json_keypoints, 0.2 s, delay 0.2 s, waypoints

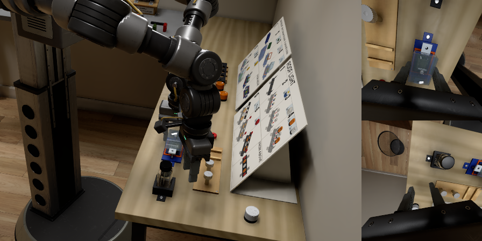R 619 -282 127, 0 0 -100, -67 75 0, 38. L 478 -75 49, 0 0 -100, -95 -30 0, 53. Base. Camera 886 -1008 773, -33 77 -54, 89 44 9
{"right": {"points": [618.5, -282.0, 246.8, 638.2, -303.5, 126.8, 599.3, -260.0, 126.8]}, "left": {"points": [477.8, -74.9, 169.4, 443.4, -86.2, 49.4, 512.7, -64.1, 49.5]}, "base": [0.0, 0.0, 0.000]}

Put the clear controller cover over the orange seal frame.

{"right": {"points": [619.3, -281.8, 246.0, 638.9, -303.3, 126.0, 600.0, -259.8, 126.0]}, "left": {"points": [476.9, -74.2, 161.5, 444.6, -84.7, 41.4, 509.6, -64.0, 41.5]}, "base": [0.0, 0.0, -0.001]}
